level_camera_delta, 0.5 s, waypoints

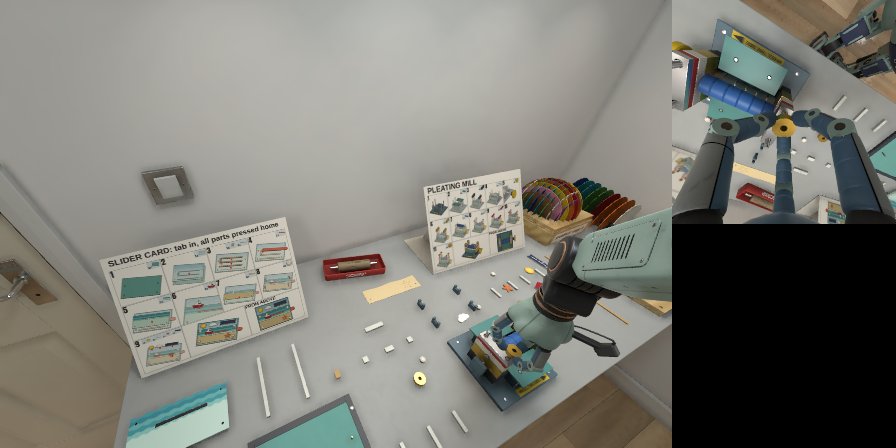R 369 525 262, 0 100 1, -93 0 -37, 21, tips 0 -18 146, 16 9 146, -16 9 146. Base. Camera 668, 0 60 80, 100 0 0

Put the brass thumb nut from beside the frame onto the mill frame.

R500517500500500500485t500516493i482490490m517488490 B500500500
